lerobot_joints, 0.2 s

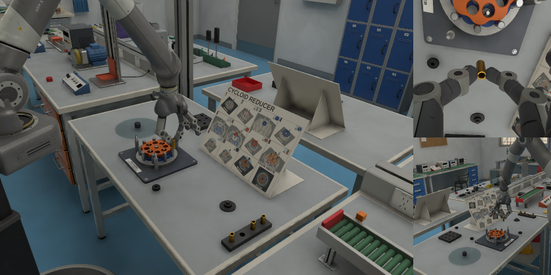R joints 9 32 -28 118 19 38 -49, 473 -260 152, 6 -2 -100, 95 -31 6, 9, tips 0 -18 176, 30 95 176, 0 14 178, -30 95 176. Torso joints 833. Base. Camera -371 -853 722, 77 41 -48, 48 -88 2
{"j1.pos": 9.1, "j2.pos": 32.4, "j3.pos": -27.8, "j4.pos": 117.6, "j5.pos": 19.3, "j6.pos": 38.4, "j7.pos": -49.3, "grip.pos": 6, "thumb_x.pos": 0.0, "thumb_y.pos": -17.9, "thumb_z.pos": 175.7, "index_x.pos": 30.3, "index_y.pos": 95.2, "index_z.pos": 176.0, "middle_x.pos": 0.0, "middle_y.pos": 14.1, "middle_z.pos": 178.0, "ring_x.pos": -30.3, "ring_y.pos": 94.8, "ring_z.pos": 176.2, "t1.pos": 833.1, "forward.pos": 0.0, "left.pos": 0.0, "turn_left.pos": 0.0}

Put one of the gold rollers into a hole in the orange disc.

{"j1.pos": 4.2, "j2.pos": 31.9, "j3.pos": -25.9, "j4.pos": 117.9, "j5.pos": 17.7, "j6.pos": 37.7, "j7.pos": -47.8, "grip.pos": 0, "thumb_x.pos": 0.0, "thumb_y.pos": -5.8, "thumb_z.pos": 171.0, "index_x.pos": 30.3, "index_y.pos": 95.3, "index_z.pos": 176.0, "middle_x.pos": 0.0, "middle_y.pos": -3.2, "middle_z.pos": 170.1, "ring_x.pos": -30.3, "ring_y.pos": 94.8, "ring_z.pos": 176.3, "t1.pos": 833.1, "forward.pos": 0.0, "left.pos": 0.0, "turn_left.pos": 0.0}
